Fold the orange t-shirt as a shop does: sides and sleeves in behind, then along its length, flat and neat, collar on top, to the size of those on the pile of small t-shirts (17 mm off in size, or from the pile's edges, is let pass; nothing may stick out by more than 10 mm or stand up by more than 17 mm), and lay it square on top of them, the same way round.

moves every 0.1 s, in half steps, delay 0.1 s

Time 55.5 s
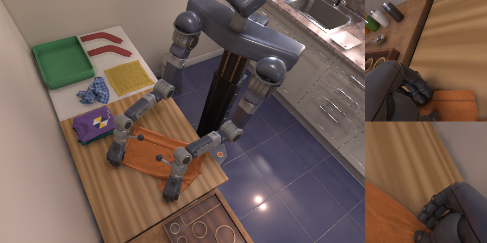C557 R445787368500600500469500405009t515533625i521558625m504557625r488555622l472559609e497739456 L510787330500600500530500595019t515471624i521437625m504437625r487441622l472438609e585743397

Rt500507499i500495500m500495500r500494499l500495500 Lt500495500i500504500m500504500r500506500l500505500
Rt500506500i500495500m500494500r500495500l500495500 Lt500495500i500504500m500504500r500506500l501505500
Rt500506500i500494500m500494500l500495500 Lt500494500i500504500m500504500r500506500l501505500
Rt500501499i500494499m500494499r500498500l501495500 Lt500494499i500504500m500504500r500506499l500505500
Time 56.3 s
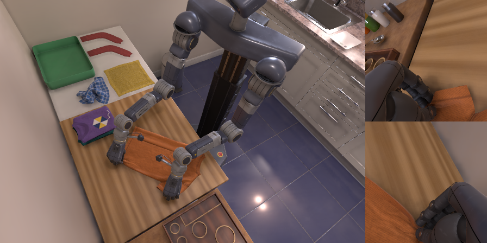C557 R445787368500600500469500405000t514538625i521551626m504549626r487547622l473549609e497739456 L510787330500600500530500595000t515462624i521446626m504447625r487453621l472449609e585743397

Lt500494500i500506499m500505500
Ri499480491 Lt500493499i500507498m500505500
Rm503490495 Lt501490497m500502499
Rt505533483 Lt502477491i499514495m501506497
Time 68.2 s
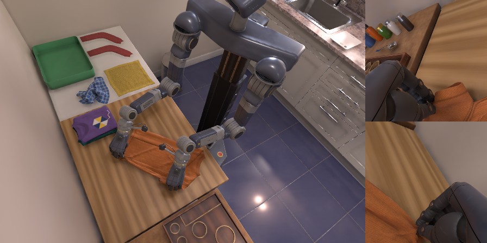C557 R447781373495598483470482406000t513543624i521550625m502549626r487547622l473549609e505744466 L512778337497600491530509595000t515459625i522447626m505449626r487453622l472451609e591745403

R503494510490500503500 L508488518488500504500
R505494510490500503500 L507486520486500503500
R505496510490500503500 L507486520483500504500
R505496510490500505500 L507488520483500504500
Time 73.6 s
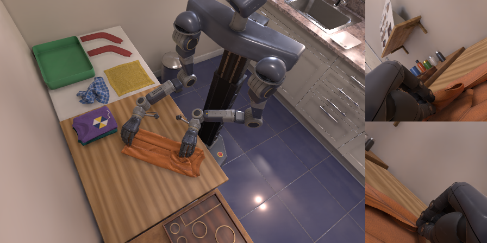C557 R454783394478572434478431431000t513543624i520550625m502549626r487547622l473549609e529746488 L526782379479572434522569569000t515459625i522448626m505449626r487453621l472451609e619745422

Rt502489500i501513500m501515499r499515501l498519501 Lt500510499i499488500m499483501r499480501l499482501
Rt503483501i501517501m501516500r500518501l500520500 Lt500519500i499484500m501486500r499479500l501482500
Rt503478501i501517500m502513499r501511500l501514499 Lt501522501i499483500m500486500r501486500l501487499
Rt501486500i500510500m501509500r501508499l501507499 Lt500514500i500489499m500492499r501493499l501493499
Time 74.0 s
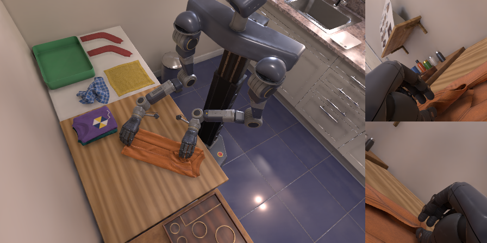C557 R454783394478572434478431432022t515529625i521566626m504565625r487565623l472569609e529746488 L526781380479572434522569569024t515473624i521433626m504435625r486431622l472432610e619745421

Rt500495500r500505499l501503500 Lt500504500i500496499m500495500l501495499
Ri500500501
Ri500499500r500502500 Li500501500
Rt499499500 Lt500499500l500499500
hold
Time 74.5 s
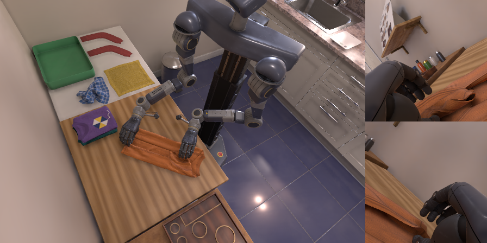C557 R454783394478572434478431432030t515525624i521569625m504570625r487570622l473572609e529746488 L526781380479572434522569569033t515477624i521430625m504430625r487429621l473427609e619745421

R503498503
hold
R503498503 L503498503
R503498503
hold
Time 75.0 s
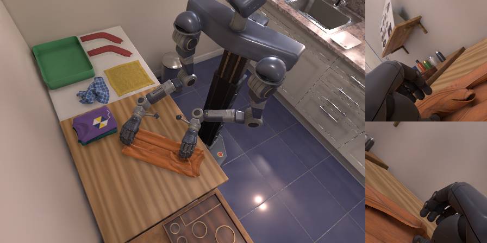C557 R454783395478572434478431432030t515524624i521569625m504570625r487570622l473572609e530746488 L526781380479572434522569569032t515477624i521430625m504430625r487429621l473427609e619745422

R500496504 L501498503
hold
R503498503 L501498503
hold
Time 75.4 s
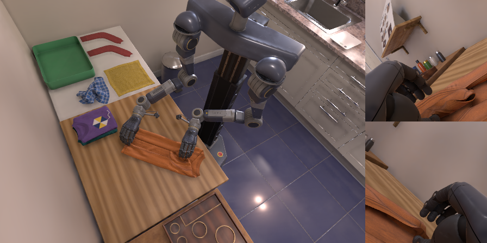C557 R454783395478572434478431432031t515524624i521569625m504570625r487570622l473572609e530746488 L526781380479572434522569569032t515477624i521430625m504430625r487429621l473427609e619745421

hold
L502498501
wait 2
R505492510 L505492510
R507484520503500499500 L507486520503500499500
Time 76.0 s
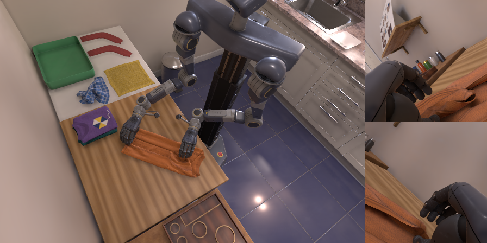C557 R454783396478572434478431432031t515524624i521569625m504570625r487570622l473572609e530746488 L526781380479572434522569569032t515477624i521430625m504430625r487429621l473427609e619745422

R508480524505500498500 L509482527505500498500
R510478525507500498500 L509478527507498498500
R510474525507500498500 L510474525509500499500
R508472524510500497500 L513472522510500497500
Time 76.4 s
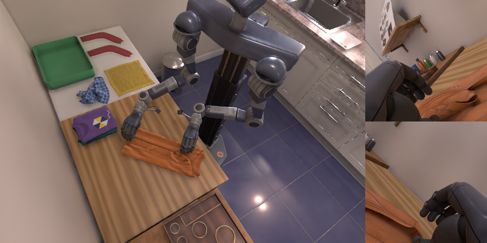C557 R456778401479575437477434429031t515524624i521569625m504570625r487570622l473572609e534745491 L528777386480575437523566572032t515477624i521430625m504430625r487429621l473427609e621744422

R509468522512498496500 L513468522512502496500e520494516
R509462521515498495500 L514466520515504495500e523492519
R509456522519500494500 L516462519519508494500e527490514
R509454521522500493500 L517458517522510491500e525488512
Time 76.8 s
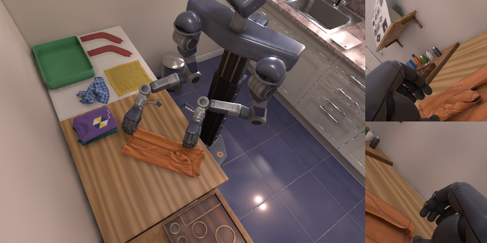C557 R458771406482582445475442422031t515524624i521569625m504570625r487570622l473572609e537744493 L531770391481582446527557578032t515477624i521430625m504430625r487429621l473427609e625743425

R508454518524500492500 L518458515523510490500
R504452517524500492500 L516458515523510490500
R504454517524500492500 L515458510522512491500
R503456514524500492500 L514458508521512491500
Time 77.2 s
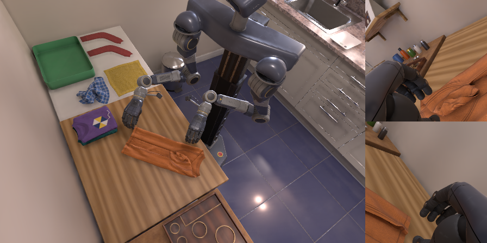C557 R460760411488592463472461412031t515524624i521569625m504570625r487570622l473572609e533745491 L535759395484593466539537584032t515477624i521430625m504430625r487429621l473427609e630741428

R502458511522502491500 L513460505521512491500
R502458511522506493500 L511462504519512490500
R503460510520508493500 L512462502517510489500
R503464508520508493500 L512464502517510489500
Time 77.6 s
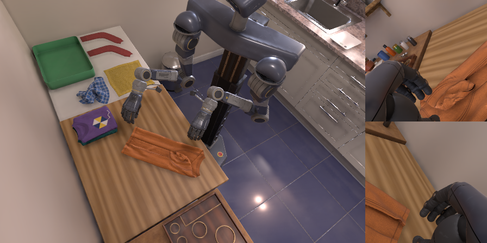C557 R460751414493598480467478408031t515524624i521569625m504570625r487570622l473572609e525747484 L537751397489598482549521585032t515477624i521430625m504430625r487429621l473427609e626742427

R503466508517510494500 L511468500516512491500
R502468507515510493500 L509470499514510490500
R502470505515510493500 L510472497514508490500
R501474503515510495500 L508474497512510492500
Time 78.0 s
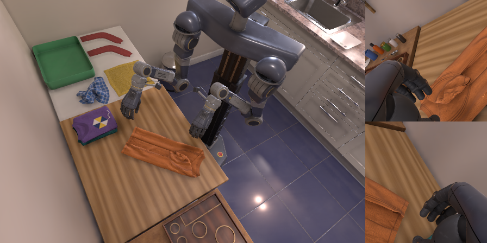C557 R460744416497600493459492409031t515524624i521569625m504570625r487570622l473572609e516747477 L539744397496600494557507582032t515477624i521430625m504430625r487429621l473427609e617745423

R501476503512508496500 L506476496509510493500
R501480503508508495500 L507480498508508495500
R501488503
R503496503503502499500 L504496501501500498500
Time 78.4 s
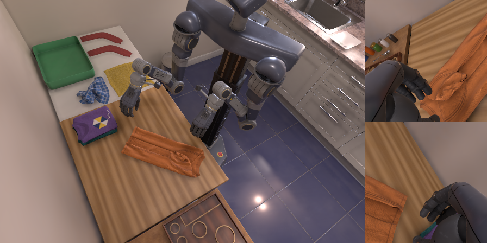C557 R460740417500600499453500412031t515524624i521569625m504570625r487570622l473572609e511746473 L540740396499600500561500579032t515477624i521430625m504430625r487429621l473427609e610746418

L502498501
hold
hold
hold
L498508495500496500500t500495500i500504500m500505500r500505500l500505500
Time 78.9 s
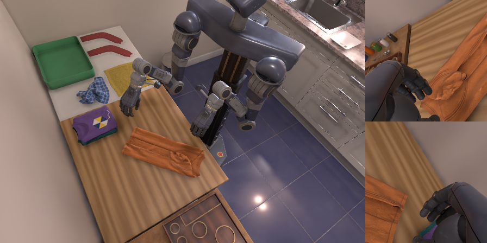C557 R460740417500600500453500412031t515524624i521569625m504570625r487570622l473572609e510746472 L540740396500600500561500579032t515477624i521430625m504430625r487429621l473427609e609747417

L492518486500492500500
L490524481500490500500i500504500m500505500l500505500
L487528478500488500500t500497500i500501500m500501500r500503500
L486530475499486502500t501488497i500506499m500503499
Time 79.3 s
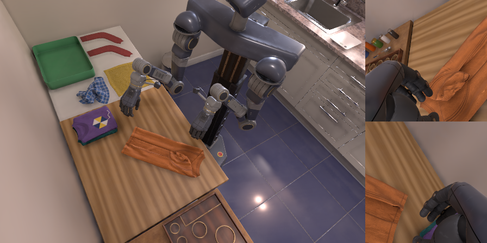C557 R460740417500600500453500412031t515524624i521569625m504570625r487570622l473572609e510746472 L539744394500600500557500582024t515473624i521434625m504434625r487433621l473432609e610747419

L484532475499486502500t500497500i500501500m500501500
L484532475500486500500t501490497i500506499m500504499
L485532473500486500500t500505502i500499501m500500501
L486530475499486502500t500505501m500499500
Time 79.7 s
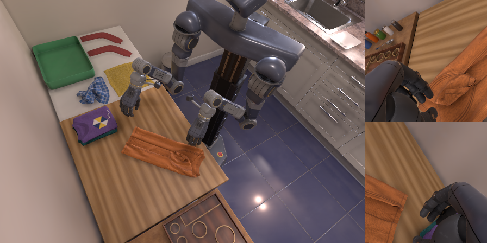C557 R460740417500600500453500412031t515524624i521569625m504570625r487570622l473572609e510746472 L535751388500600500548499588014t515466623i521437625m504436625r487435621l472433609e610746419

L487528478499488502500
L490524481498490499500
L493518485498490499500
L495510492
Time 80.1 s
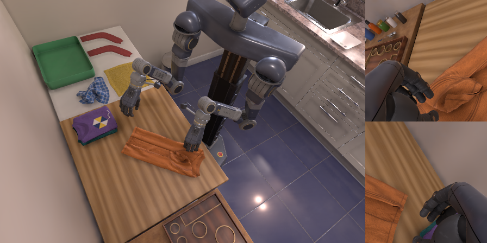C557 R460740417500600500453500412031t515524624i521569625m504570625r487570622l473572609e510746472 L531758382500600500539500592020t515471624i521436626m504435625r487435621l472433609e608747418

hold
hold
R502498501
L502500501
L501506498
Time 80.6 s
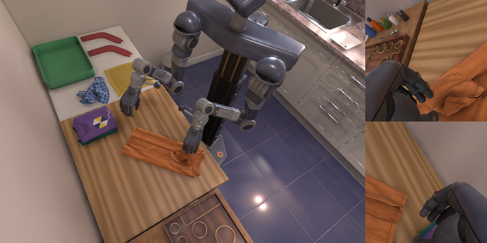C557 R460740417500600500453500412031t515524624i521569625m504570625r487570622l473572609e510746472 L531759381500600500537500593020t515471624i521436626m504435625r487435621l472433609e608747418

L498516495500498500500
L495522492
L493524489500496500500
L494528487
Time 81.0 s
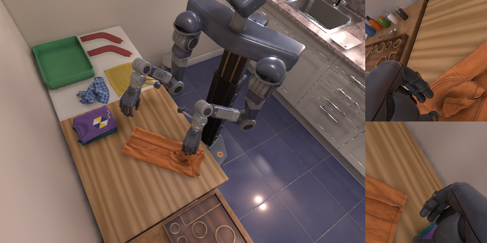C557 R460740417500600500453500412031t515524624i521569625m504570625r487570622l473572609e510746472 L530763379500600500536500593020t515471624i521436626m504435625r487435621l472433609e608747418

L492530486499496502500
L492530486
L494530487500496500500
L493528489
